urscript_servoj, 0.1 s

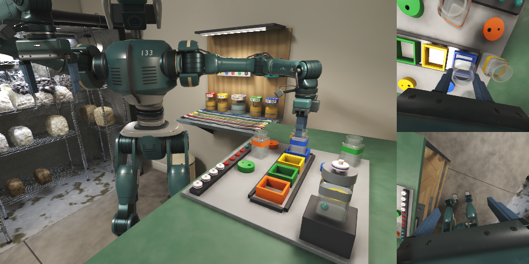R joints 114 36 -88 105 -66 101 -108, 398 -124 316, 0 0 -100, 0 -100 0, 110. L joints 98 115 -99 101 -94 89 -137, 228 610 121, 1 0 -100, -84 55 -1, 46. Torso joints 437. Base. Camera 973 294 390, -94 -6 -34, -5 100 -3
servoj([1.9978, 0.6356, -1.5304, 1.8378, -1.1559, 1.7550, -1.8909]) # right
rq_move(0) # right
servoj([1.7146, 2.0023, -1.7225, 1.7575, -1.6320, 1.5527, -2.3906]) # left
rq_move(148) # left
set_torso([0.437])
set_base([0.000, 0.000, 0.0000])

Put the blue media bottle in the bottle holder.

servoj([1.7090, 2.0011, -1.7385, 1.7547, -1.6329, 1.5304, -2.3908]) # left
rq_move(163) # left
set_base([0.000, 0.000, -0.0001])
